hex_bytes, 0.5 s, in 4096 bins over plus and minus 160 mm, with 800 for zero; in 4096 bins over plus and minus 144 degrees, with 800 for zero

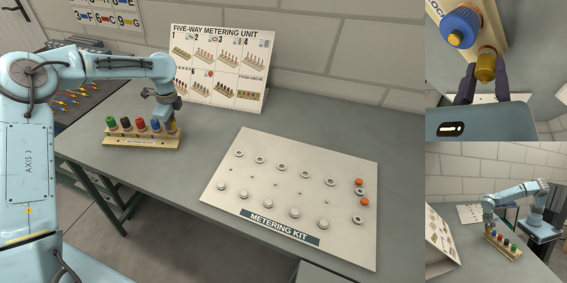R -169 521 638, 0 100 0, 26 0 97, 28. Base. Camera 599, -4 70 71, 100 5 0

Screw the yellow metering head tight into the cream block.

7677968037FF800B6BB98800800800
